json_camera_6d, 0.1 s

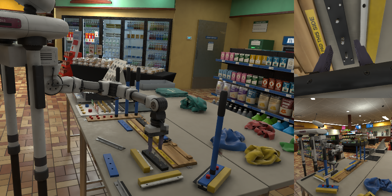R 40 247 1160, -7 97 24, -87 6 -49, 47. Base. Camera 583, 6 -97 -24
{"arm": {"position": [0.040, 0.247, 1.160], "rotation": [0.490, 0.247, -0.836, -0.868, 0.059, -0.492], "gripper": 0.047}, "base": [0.000, 0.000, 0.000]}

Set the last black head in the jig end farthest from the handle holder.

{"arm": {"position": [0.039, 0.272, 1.167], "rotation": [0.495, 0.243, -0.834, -0.866, 0.058, -0.497], "gripper": 0.047}, "base": [0.000, 0.000, 0.000]}
